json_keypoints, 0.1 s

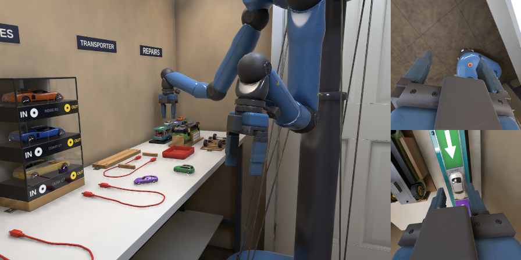R 437 -570 123, 0 0 -100, 87 -50 0, 46. L 312 413 144, 13 11 -98, 29 -96 -7, 94. Base. Camera 508 1064 356, -13 -97 -19, -99 13 -1
{"right": {"points": [437.1, -569.9, 242.8, 408.9, -553.8, 122.7, 466.1, -586.4, 123.0]}, "left": {"points": [295.6, 399.0, 261.9, 328.1, 358.3, 139.8, 295.4, 467.2, 147.9]}, "base": [0.0, 0.0, 0.000]}

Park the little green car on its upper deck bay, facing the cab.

{"right": {"points": [433.4, -526.3, 251.8, 409.0, -509.4, 131.0, 463.1, -546.9, 132.7]}, "left": {"points": [295.6, 399.6, 261.7, 328.1, 358.8, 139.5, 295.4, 467.7, 147.6]}, "base": [0.0, 0.1, 0.000]}
